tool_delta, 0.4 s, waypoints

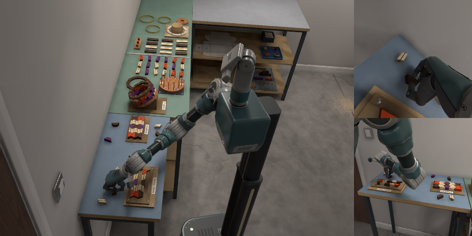R -229 1416 1023, -2 100 1, -100 -2 -3, 6, tips 18 31 107, 18 60 108, 6 43 72, -10 40 65, -21 39 58. Base. Camera 1433, 4 67 74, 100 -5 0

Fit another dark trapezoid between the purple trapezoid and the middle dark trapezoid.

R489474460500501501494t500505497i501493497m500500496r500500496l500500496 B500500500
